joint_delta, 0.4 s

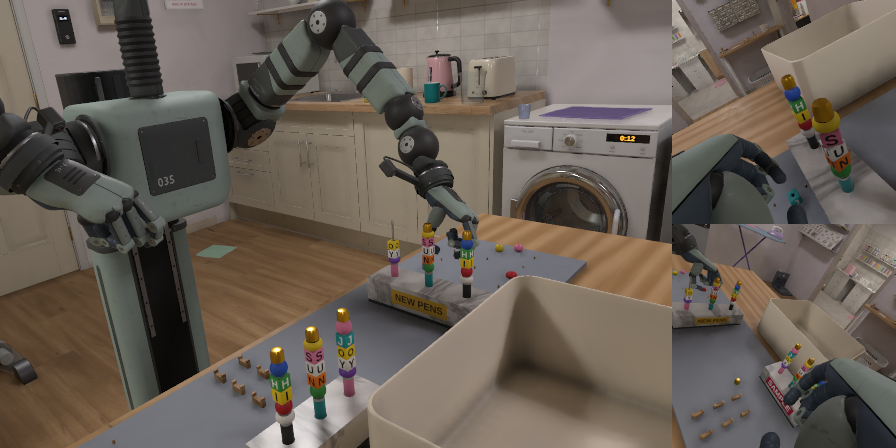R joints 130 71 75 103 66 -27 -63, 472 -274 220, -13 32 -94, 91 41 1, 18, tips 14 18 91, 14 61 91, 6 37 62, -8 34 55. L joints 133 8 0 96 -18 1 8, 605 154 82, 2 -42 -91, -100 -4 0, 14, tips 14 -20 90, 14 -58 92, 6 -36 62, -9 -34 55. Torso joints 643. Base. Camera 1003 -509 410, -65 69 -32, 74 67 -8

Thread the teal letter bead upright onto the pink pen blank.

R502502500501503498500499t500500500i500500500m500500500r500500500 L381520503362476465484500t500501500i500500500m500500500r500500500 B500500500
